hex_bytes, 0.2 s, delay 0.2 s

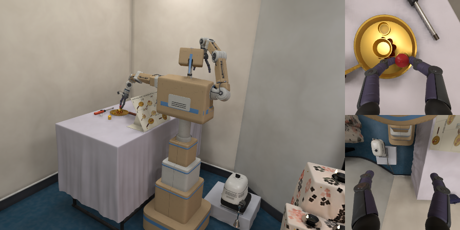R 273 344 2201, 0 100 0, -85 0 53, 126, tips 0 -74 146, 0 74 147. L -466 799 2458, -31 94 -16, -44 0 90, 26, tips 0 21 145, 0 -22 146. Base. Camera 1765, 2 33 94, 100 -6 0

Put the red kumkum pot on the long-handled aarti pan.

8008008008008008000008008008008008008007F68038077FF7EB7FFE9D800800800800800800800800800
